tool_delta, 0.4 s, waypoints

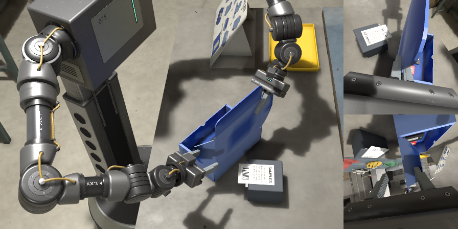R -12 1070 754, 62 47 63, -71 0 70, 64. L 167 1063 940, -51 71 -49, -70 -1 71, 3. Base. Camera 1259, -8 75 66, 99 11 0

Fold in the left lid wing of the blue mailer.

R468500561500500500501 L497498503502500499498 B500500500
